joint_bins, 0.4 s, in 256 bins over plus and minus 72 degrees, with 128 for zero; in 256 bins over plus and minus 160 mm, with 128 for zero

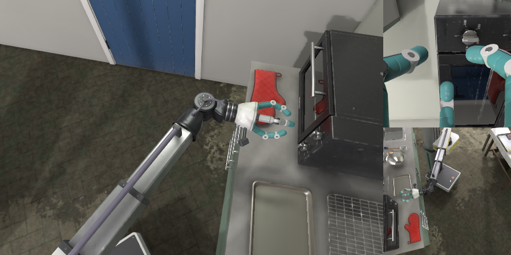R joints 68 154 189 -89 -67 -60, 165 -901 1148, -71 -71 -2, 37 -34 -86, 49, tips 0 -33 147, 28 16 146, -28 16 146. Torso joints 674. Camera 47 -498 1765, 37 -23 -90, -54 -84 0

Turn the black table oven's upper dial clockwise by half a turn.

128 128 128 129 128 128 88 128 128 128 128 128 128 128 128 128 96
